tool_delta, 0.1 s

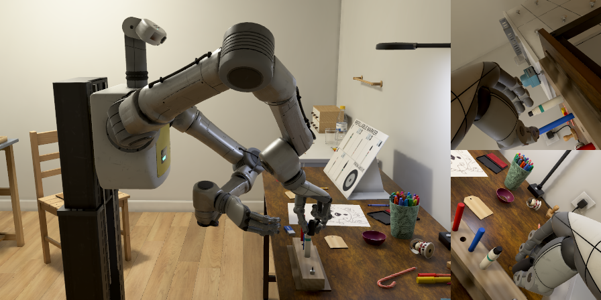R 226 479 1113, 0 100 0, 95 0 30, 13, tips 16 34 134, 26 63 135, 7 63 136, -11 45 61. L 135 513 1209, 98 21 4, -4 -1 100, 32, tips 15 -27 134, 25 -74 136, 6 -74 135, -11 -75 131. Base. Camera 622, 0 23 97, 100 1 0

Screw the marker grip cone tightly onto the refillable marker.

R514505488501500500487t501513496i499494498m500493497r500501500 L516472526500500499501t500500500 B500500500
